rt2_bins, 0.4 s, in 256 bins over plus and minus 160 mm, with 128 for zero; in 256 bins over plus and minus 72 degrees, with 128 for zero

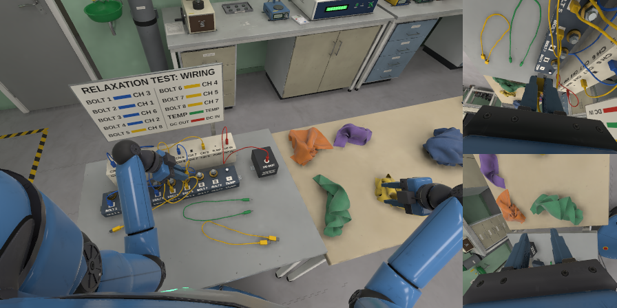R 529 -373 1125, 47 21 -86, -80 -32 -51, 40. L 463 294 1065, 32 -46 -83, 82 57 0, 15. Base. Head 15 54. Camera 105 22 1754, 57 15 -81, 25 -97 0

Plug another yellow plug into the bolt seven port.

0 128 128 128 128 128 128 147 128 128 128 128 128 128 254 155 149 119 128 128
